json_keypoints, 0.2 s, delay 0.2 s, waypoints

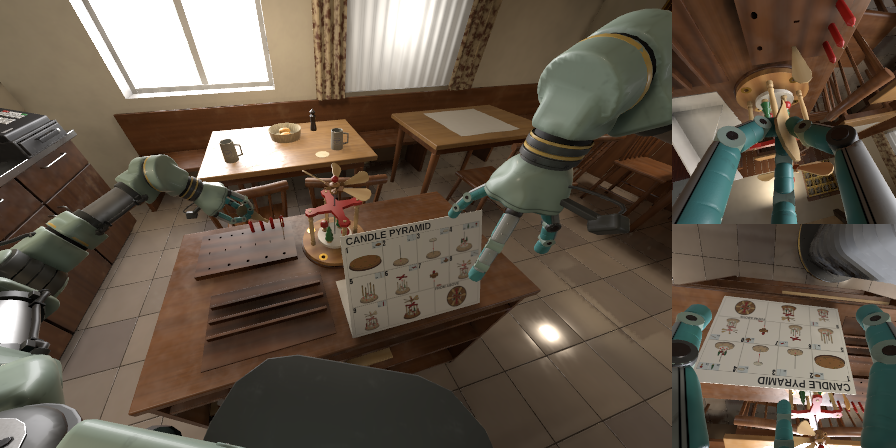R 403 -205 391, 0 0 -100, 0 100 0, 142, tips 0 -82 147, 71 41 147, -71 41 147. L 585 359 230, 42 -50 -76, 65 74 -13, 1, tips 0 10 146, 7 -4 146, -6 -4 145. Base. Head 9 43. Camera 108 14 670, 72 11 -68, 15 -99 0
{"right": {"points": [402.8, -204.6, 510.8, 402.5, -285.7, 390.8, 402.5, -123.6, 390.7], "thumb": [0.0, -81.8, 146.7], "index": [70.7, 40.8, 146.7], "middle": [-70.7, 40.8, 146.7]}, "left": {"points": [534.8, 419.0, 321.4, 591.4, 366.6, 228.9, 577.9, 351.2, 231.7], "thumb": [0.0, 10.2, 146.4], "index": [6.8, -3.7, 145.6], "middle": [-6.1, -3.6, 145.3]}, "base": [0.0, 0.0, 0.000], "head": [0.151, 0.745]}

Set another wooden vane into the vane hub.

{"right": {"points": [402.3, -203.9, 511.2, 402.2, -284.9, 391.2, 402.2, -122.8, 391.2]}, "left": {"points": [540.2, 385.9, 320.7, 610.4, 316.2, 252.1, 593.7, 305.8, 248.5], "thumb": [-1.0, -2.0, 139.7], "index": [3.6, 5.0, 141.6], "middle": [-0.3, 5.1, 140.4]}, "base": [0.0, 0.0, 0.001]}
